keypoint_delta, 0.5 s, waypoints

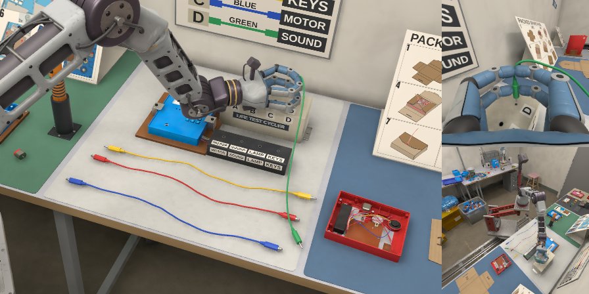R 231 806 1126, 97 0 26, 26 2 -97, 0, tips 18 -7 130, 18 6 130, -18 12 130, -18 -12 130. Base. Camera 945, 4 67 74, 100 -6 0

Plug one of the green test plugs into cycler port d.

R502511500501498501501500501t500504498i500492496m500493497r500507497 B500500500
